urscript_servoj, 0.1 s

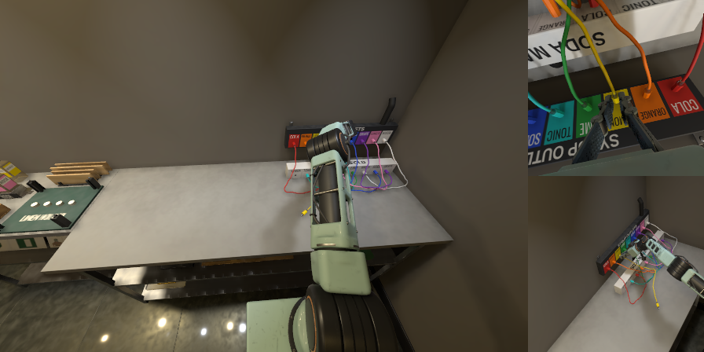R joints 7 71 -40 51 88 43 -72, 843 -252 183, 71 5 -70, -7 100 0, 14. Torso joints 415. Base. Head -4 44. Camera 0 129 755, 72 -5 -69, -7 -100 0
servoj([0.1284, 1.2457, -0.7058, 0.8908, 1.5284, 0.7534, -1.2537])
rq_move(228)
set_torso([0.415])
set_base([0.000, 0.000, 0.0000])
set_head([-0.0689, 0.7671])

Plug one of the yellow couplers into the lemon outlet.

servoj([0.1299, 1.2512, -0.7003, 0.8802, 1.5395, 0.7403, -1.2593])
rq_move(255)
set_base([0.000, 0.000, 0.0002])
set_head([-0.0661, 0.7694])
